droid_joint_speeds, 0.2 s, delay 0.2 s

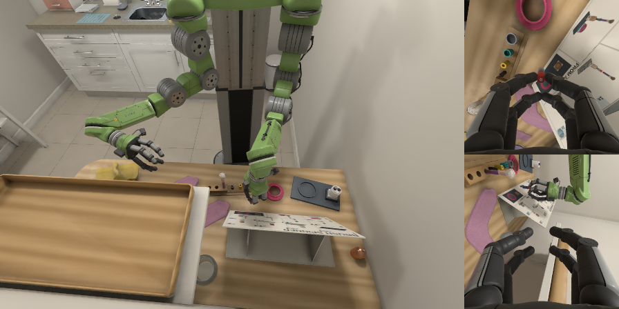R joints 51 -13 90 21 141 -151 -34, 474 -328 1107, 46 85 -25, -2 29 96, 25, tips 18 -21 146, 18 21 147, -18 20 147, -18 -21 146. L joints -20 8 58 43 55 -138 -82, 548 13 949, 1 -5 -100, 91 41 -1, 9, tips 18 11 146, 18 -14 146, -18 -6 144, -18 7 144. Torso joints 745. Base. Camera 895 -57 1706, -59 -1 -81, 3 100 -3

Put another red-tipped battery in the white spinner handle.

[0.00, 0.00, 0.00, 0.00, 0.00, 0.00, 0.00, 0.80, 0.000, 0.000, 0.000, 0.000, 0.000, 0.000, 0.000, 0.000, 0.000, 0.000, 0.000, 0.000, 0.57, -0.30, 0.18, 0.25, 0.20, -0.30, -0.75, 1.00, 0.000, -0.013, -0.006, 0.000, 0.020, -0.010, 0.000, 0.018, -0.011, 0.000, -0.017, -0.011, 0.000, 0.000, 0.000, 0.00]
